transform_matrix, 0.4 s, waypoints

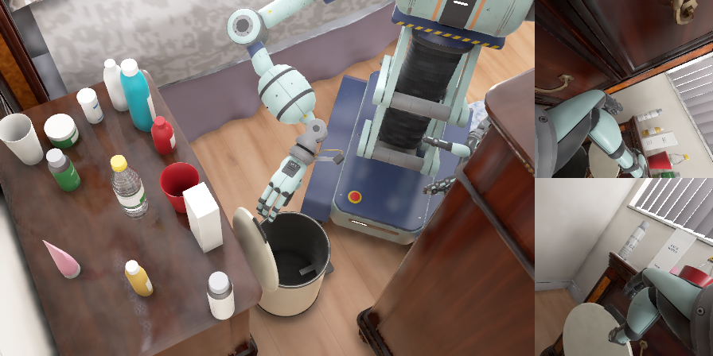R 597 -282 661, 46 -14 -88, 84 -26 48, 68, tips 15 5 124, 21 88 126, 4 88 125, -13 88 122. L 447 36 825, 34 -94 7, -92 -31 26, 96, tips 15 12 123, 21 -106 124, 4 -106 125, -13 -107 122. Camera 1222 -145 2029, -45 -12 -88, -30 95 2
right matrix: 0.298 0.838 0.457 0.597 0.954 -0.262 -0.143 -0.282 -0.001 0.479 -0.878 0.661; gripper: 0.068; thumb: 0.015 0.005 0.124; index: 0.021 0.088 0.126; middle: 0.004 0.088 0.125; ring: -0.013 0.088 0.122
left matrix: 0.220 -0.916 0.336 0.447 0.153 -0.308 -0.939 0.036 0.963 0.258 0.073 0.825; gripper: 0.096; thumb: 0.015 0.012 0.123; index: 0.021 -0.106 0.124; middle: 0.004 -0.106 0.125; ring: -0.013 -0.107 0.122

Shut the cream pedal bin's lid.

right matrix: 0.294 0.860 0.417 0.607 0.956 -0.265 -0.128 -0.292 0.000 0.436 -0.900 0.649; thumb: 0.015 0.004 0.124; index: 0.021 0.087 0.126
left matrix: 0.220 -0.916 0.336 0.447 0.154 -0.308 -0.939 0.036 0.963 0.258 0.073 0.825
